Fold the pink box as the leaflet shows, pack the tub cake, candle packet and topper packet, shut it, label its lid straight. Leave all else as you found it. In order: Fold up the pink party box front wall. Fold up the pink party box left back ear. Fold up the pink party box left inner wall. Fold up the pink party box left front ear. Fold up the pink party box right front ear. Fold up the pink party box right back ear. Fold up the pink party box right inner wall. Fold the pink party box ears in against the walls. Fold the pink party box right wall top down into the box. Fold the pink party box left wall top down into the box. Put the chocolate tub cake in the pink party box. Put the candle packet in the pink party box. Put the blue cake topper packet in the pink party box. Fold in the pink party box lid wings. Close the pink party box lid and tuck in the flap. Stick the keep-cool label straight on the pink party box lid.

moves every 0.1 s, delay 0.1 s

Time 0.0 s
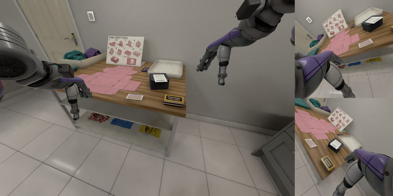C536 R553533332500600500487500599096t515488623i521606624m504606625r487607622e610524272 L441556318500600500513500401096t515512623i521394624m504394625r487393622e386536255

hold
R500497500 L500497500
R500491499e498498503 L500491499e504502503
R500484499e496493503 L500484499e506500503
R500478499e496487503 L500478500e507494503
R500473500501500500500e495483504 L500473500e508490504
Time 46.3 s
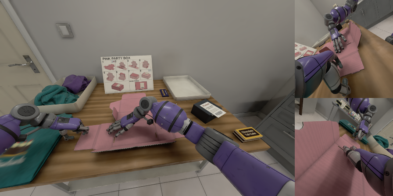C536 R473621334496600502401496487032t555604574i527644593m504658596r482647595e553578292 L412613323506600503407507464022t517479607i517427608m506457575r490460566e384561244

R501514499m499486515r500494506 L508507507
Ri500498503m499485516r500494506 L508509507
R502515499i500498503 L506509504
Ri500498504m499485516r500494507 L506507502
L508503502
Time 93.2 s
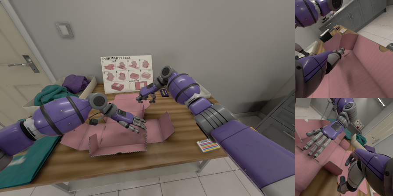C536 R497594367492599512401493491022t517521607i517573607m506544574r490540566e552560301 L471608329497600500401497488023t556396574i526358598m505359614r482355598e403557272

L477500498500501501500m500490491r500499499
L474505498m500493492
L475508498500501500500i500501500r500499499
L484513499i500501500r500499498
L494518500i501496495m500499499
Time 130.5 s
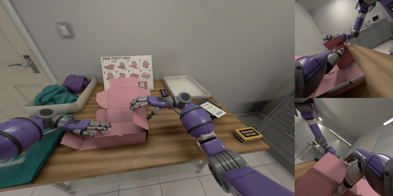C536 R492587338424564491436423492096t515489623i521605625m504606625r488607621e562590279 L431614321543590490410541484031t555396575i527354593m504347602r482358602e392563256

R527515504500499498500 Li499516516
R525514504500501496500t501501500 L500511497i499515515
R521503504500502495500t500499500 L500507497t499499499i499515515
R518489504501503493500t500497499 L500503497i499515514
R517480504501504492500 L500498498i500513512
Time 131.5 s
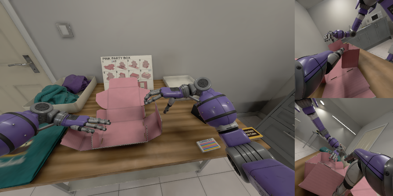C536 R510576341448585498415448497096t516488623i521605625m504606625r488607621e576579284 L431605320539591489409537484024t555396574i527367607m504347602r483358602e389559254

R499483503500500487500 L513482506502500511500i500490490
R499489504500500489500 L518486508504500516500t499500500
R499490504500499490500 L520487509505501518500t501500500i500497497e499481508
R500491504501499490500 L520487509505501518500t501500500
R500491504501499490500 L520487510505501518500
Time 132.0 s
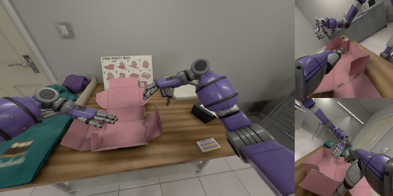C536 R510570343466594499406466496096t516488623i521605625m504606625r488607621e576571290 L438597324515599495402514487030t555396574i527357597m504347602r483358602e388552256

R499492504500499491500 L523495509504500515500
R497495504500499494500 L532512508502500509500t501500500
R496499502501500496500 L538528506501500504500
R496501502501500497500 L541535505
R497501502500500498500 L534533504t499500500
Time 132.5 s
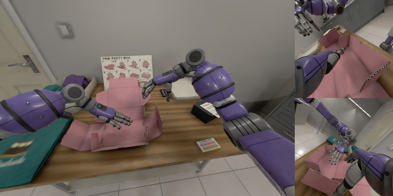C536 R510568345478598499403478495096t516488623i521605625m504606625r488607621e573564295 L454603329496600499401496487030t557397574i527356597m504347602r483358602e394551265

R498502501 L519530502t498499500e511512507
R499501501500500499500 L505525500
R498501500500500498500 L500523500t500499500
R498501500500500498500 L499523500
R499501501500500498500 L500523500
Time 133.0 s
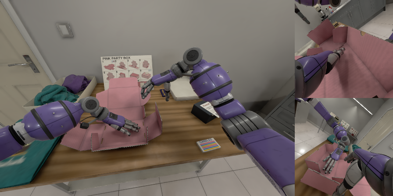C536 R509568345481598499402481495096t516488623i521605625m504606625r488607621e572563296 L461617330497600500401497487031t556396574i527356597m505345600r483357601e400557269

L499524499r500499498
L500520498i500501500m499504505r499500499
Lt499500500i500502502m499507509r499502501
Li500504504m499508510r499504504
Li500505506m499509511r499505504
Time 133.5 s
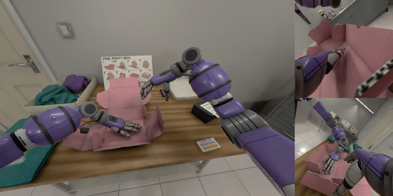C536 R509568345482598499402482495096t516488623i521605625m504606625r488607621e571562296 L461621331504600503401504487034t556396574i527353592m505341594r483353595e400562267

L499513498496501508500i500505506m499510512r498505504
Li500505507m498511513r498505504
Li500505507m498511513r498503501
R501500502 Li500505506m499512514r498505503
Lm499513515r498502500
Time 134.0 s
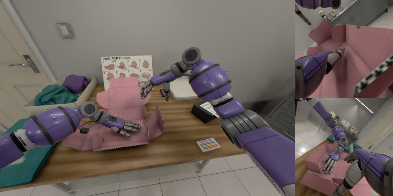C536 R509568345482598499402482495096t516488623i521605625m504606625r488607621e571562296 L462621331504600503401505487034t556396574i527354594m504342595r482353595e400562267

Lm499514516
R500501501 Li500507507m499513514
Li500507508m499513515r499502502
Rm500499500 Lm499514516r499502503
Ri498501499m500485500r500491502 Lm499517518
Ri496501499m501453485r500467498 Li500508509m499516517r500503504
Ri495502499m501446465r501441474 Li500508509m499517518
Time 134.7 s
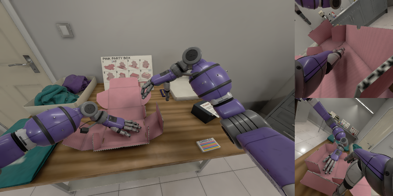C536 R509568345482598499402482495096t516488623i520603625m504595625r488600623e571562296 L462620331505600503401505488033t556396574i526355595m504342596r482354595e400562267

Rm502460454r502447449 Li501508509m499518518
Ri498503499m501484466r500472454 Li501508509m499519519r500503503
Li501509509m499519519r500503504
Rr501499493 Li500508508m499520519r500500501
Rr501500495 L497515497i500508508m499521520r500500501
